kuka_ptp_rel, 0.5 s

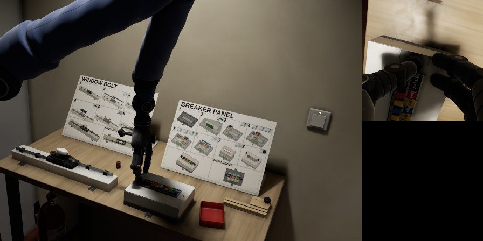R joints 22 127 -69 138 -38 -3 127, 222 -647 102, 0 0 -100, 94 -33 0, 18, tips 0 -19 176, 15 21 179, -15 22 178. Torso joints 758. Base. Camera -966 -582 829, 90 -15 -40, -12 -99 9

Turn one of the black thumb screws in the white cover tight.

PTP_REL {A1 1.40, A2 0.60, A3 -1.82, A4 -0.50, A5 0.42, A6 0.51, A7 28.38}
GRIP(31.0)
SET_thumb({thumb_x 0.0, thumb_y -3.2, thumb_z 0.8})
